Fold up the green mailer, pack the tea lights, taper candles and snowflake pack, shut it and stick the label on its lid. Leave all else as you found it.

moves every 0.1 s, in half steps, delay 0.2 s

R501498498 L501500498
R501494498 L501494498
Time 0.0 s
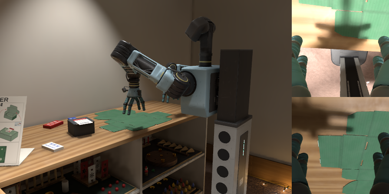C510 R543585682500600500437500422112t519434631i519566631m481566631r481434631e619540687 L484587609500600500563500578112t519566631i519434631m481434631r481566631e476504538

R501484498e497486501 L501484498e499486502
R501468498e497468501 L501468498e499470502
R501452496e497454501 L501452498e499454502
R501438496e497446501 L501440496e501446498
R501436498e497446501 L499436497e501446498
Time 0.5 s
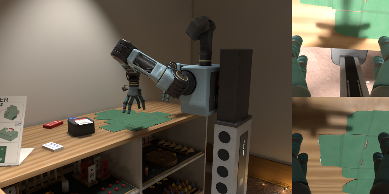C510 R543582683500600500437500422112t519434631i519566631m481566631r481434631e619538687 L483584609500600500563500578112t519566631i519434631m481434631r481566631e476502538

R501442498e497448501 L499442497e500450500
R501448498e497450501 L501448498e499452502
R499448497e497450501 L501448498e499450502
R499446497e497448501 L501448498e499448502
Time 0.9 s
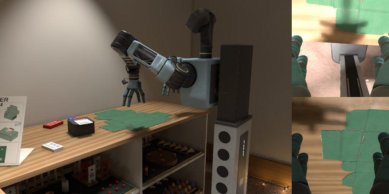C510 R543572682500600500437500422112t519434631i519566631m481566631r481434631e618528687 L483574609500600500563500578112t519566631i519434631m481434631r481566631e476492537

R501444498e497446501 L502446497e499448502
R501446498e497446501 L502446497e499448502
R501448498e497448501 L501448498e499448502
R501458498e500450500 L499458497e498452506
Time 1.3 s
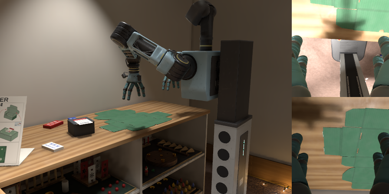C510 R543562682500600500437500422112t519434631i519566631m481566631r481434631e618519687 L483565609500600500563500578112t519566631i519434631m481434631r481566631e476483537

R499474497e500466500 L499474497e498466506
hold
R502496497
hold
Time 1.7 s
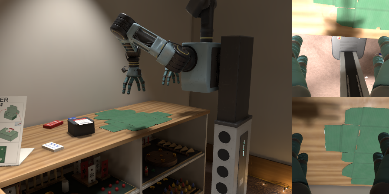C510 R543555683500600500437500422112t519434631i519566631m481566631r481434631e619511687 L483557609500600500563500578112t519566631i519434631m481434631r481566631e476475538

hold
R499498497 L501498498500502500500t500499500i500501500m500501500r500499500
R492508494 L500504500500514500500t500488500i500512500m500512500r500488500
R482518491 L499510502500528500500
R474530485 L495518504500542500500t500489500i500511500m500511500r500489500
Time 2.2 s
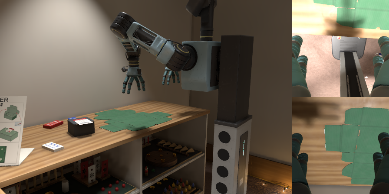C510 R543555682500600500437500422112t519434631i519566631m481566631r481434631e619510687 L483557609500600500563500578112t519566631i519434631m481434631r481566631e476474538

R466536482500502500500 L495522504500552500500t500489500i500511500m500511500r500489500
R463540480 L494526506502560501500t500489500i500511500m500511500r500489500
R460544481 L494526506502566501500t500489500i500511500m500511500r500489500
R461546479 L494526506502568501500t500489500i500511500m500511500r500489500e492522512
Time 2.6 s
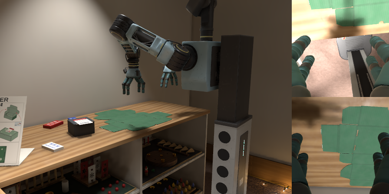C510 R540559681500600500437500422112t519434631i519566631m481566631r481434631e615512687 L483559610500600499576500565090t519553631i519446631m481446631r481554631e475477539

R458546480502502501500 L494526506500568500500t500490500i500511500m500511500r500489500e494522513
R458546480 L494528506500566500500t500496500i500509500m500509500r500491500e492524512
R458546480 L493528507501566498500t500496500i500504500m500504500r500496500e492526512
R459546478 L493528507501568498500t500497499i500503499m500503499r500497499
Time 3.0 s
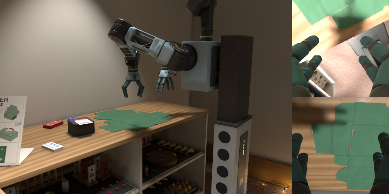C510 R532568677501600500436500423112t519434631i519566631m481566631r481434631e607515687 L482564612500600500597500526059t519537632i519461632m481461632r481539632e473481541

R461546479501502503500 L493528507500568500500t500489498i500513497m500513497r500487497
R460546481 L496526507502568501500t500496499i500507499m500507499r500493499
R460546481 L496526507502566501500t500502500i500499500m500499500r500501500
R458546480500502500500 L496526507503566502500
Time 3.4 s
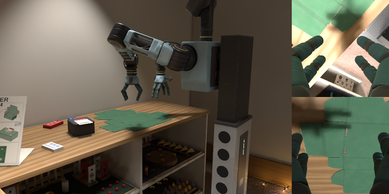C510 R524576674501600500436500423112t519434631i519566631m481566631r481434631e600519686 L480570613500600500599500485046t519531631i519468631m481468631r481532631e472485543

R458546480 L494528506505566503500t500504501i500495501m500495501r500505501e495520504
R458546480e453516484 L494528506511566505500e493518496
R460546481502502501500 L494528506517564504500e491518485
R460546481 L494528506523562505500e487522472
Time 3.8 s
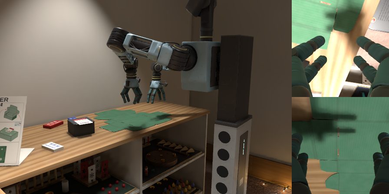C510 R517585671501600500435500424112t519434631i519566631m481566631r481434631e592523684 L479575615499600501585501447048t519532631i519468631m481468631r481532631e471490544

R461546479 L493528503526562508500e487522465
R460546481501502503500 L495526504531560508500e486524460
R460546481 L495526504531560508500e487528458
R460544481 L494528506532560507500e489530459
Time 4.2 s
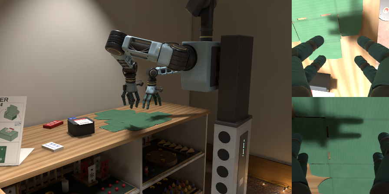C510 R509593668501600500434501425112t519434631i519566631m481566631r481434631e583526680 L478580616499599514558512419050t519533631i519467631m481467631r481533631e469493540

R463544480 L492528504532560507500e490534460
R468536484502502501500 L492528504532560507500
R474528488 L492528504531560508500
R484518492 L494528506531558508500
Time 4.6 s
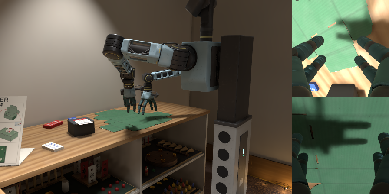C510 R503601665500600500434500425112t519434631i519566631m481566631r481434631e576530676 L477584618502595530529528408050t519533631i519467631m481467631r481533631e467498532

R492510494 L493528507531558508500
L493528507532560507500
L491528506532560507500
L491528506531558508500
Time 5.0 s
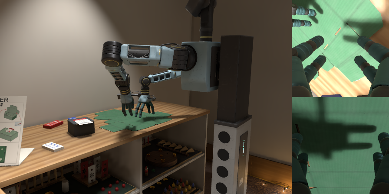C510 R498606663500600501433501426112t519434631i519566631m481566631r481434631e572532672 L475590619513588546490547412050t519533631i519467631m481467631r481533631e466506526

L493526507529556507500
L496522507526548508500
L497518505523540505500
L499512502514526504500
